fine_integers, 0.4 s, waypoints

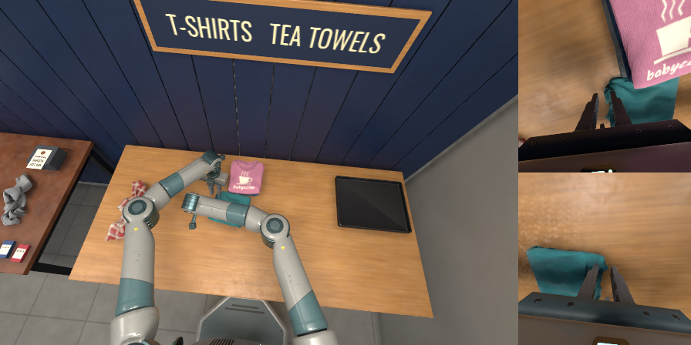R 608 229 836, 20 -5 -98, 19 98 -1, 29. L 709 211 839, -17 2 -98, -18 -98 1, 28. Base. Camera 254 -19 1970, 47 2 -88, 11 -99 4
60809,22891,83618,2762,29201,-433,2861,70857,21111,83883,-31096,2769,2746,2779,0,0,0

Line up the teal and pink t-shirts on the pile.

60543,23105,86179,2827,29180,201,2860,70577,21357,86411,-30696,2670,2644,2779,0,2,3
